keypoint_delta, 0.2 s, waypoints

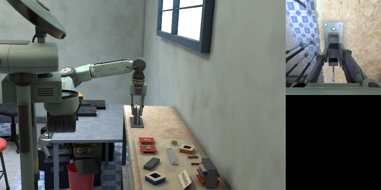R -8 467 1603, 0 100 0, 100 0 8, 28. Base. Camera 531, 1 23 97, 100 -5 0

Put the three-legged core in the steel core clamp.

R500501500509499500491499500 B499500500
